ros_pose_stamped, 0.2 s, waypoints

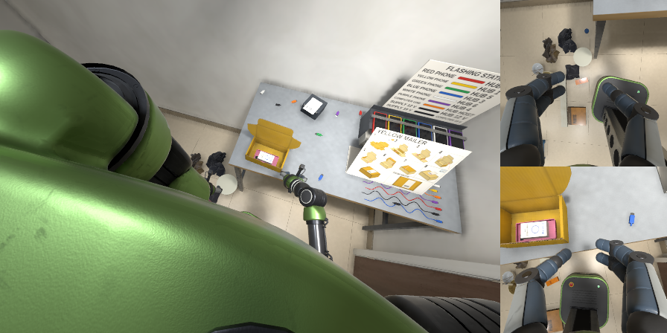R 420 -15 993, 57 7 -82, 13 -99 0, 35, tips 0 -27 145, 12 26 146, -12 26 146. L 190 318 944, 35 18 -92, 14 -98 -14, 55, tips 0 37 146, 12 -35 147, -12 -35 147. Base. Head 30 69. Camera 78 29 1815, 31 18 -93, 50 -86 0
right_pose: {position: {x: 0.4197, y: -0.0152, z: 0.9931}, orientation: {x: -0.952, y: -0.060, z: -0.299, w: 0.020}}
right_gripper: {position: 0.0353}
right_thumb: {thumb_x: 0.0000, thumb_y: -0.0267, thumb_z: 0.1451}
right_index: {index_x: 0.0115, index_y: 0.0257, index_z: 0.1461}
right_middle: {middle_x: -0.0115, middle_y: 0.0256, middle_z: 0.1461}
left_pose: {position: {x: 0.1899, y: 0.3185, z: 0.9440}, orientation: {x: -0.978, y: -0.055, z: -0.185, w: 0.083}}
left_gripper: {position: 0.0548}
left_thumb: {thumb_x: 0.0000, thumb_y: 0.0367, thumb_z: 0.1455}
left_index: {index_x: 0.0115, index_y: -0.0354, index_z: 0.1467}
left_middle: {middle_x: -0.0115, middle_y: -0.0350, middle_z: 0.1467}
base: {forward: 0.0000, left: 0.0000, turn_left: 0.000}
head: {pan: 0.527, tilt: 1.199}

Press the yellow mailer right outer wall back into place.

right_pose: {position: {x: 0.4350, y: -0.0036, z: 0.9814}, orientation: {x: -0.954, y: -0.061, z: -0.293, w: 0.019}}
right_gripper: {position: 0.0358}
right_thumb: {thumb_x: 0.0000, thumb_y: -0.0277, thumb_z: 0.1452}
right_index: {index_x: 0.0115, index_y: 0.0256, index_z: 0.1462}
right_middle: {middle_x: -0.0115, middle_y: 0.0259, middle_z: 0.1462}
left_pose: {position: {x: 0.1904, y: 0.3182, z: 0.9440}, orientation: {x: -0.978, y: -0.055, z: -0.185, w: 0.084}}
left_gripper: {position: 0.0551}
left_thumb: {thumb_x: 0.0000, thumb_y: 0.0371, thumb_z: 0.1462}
left_index: {index_x: 0.0115, index_y: -0.0358, index_z: 0.1465}
left_middle: {middle_x: -0.0115, middle_y: -0.0359, middle_z: 0.1462}
base: {forward: 0.0002, left: -0.0001, turn_left: 0.000}
head: {pan: 0.525, tilt: 1.198}
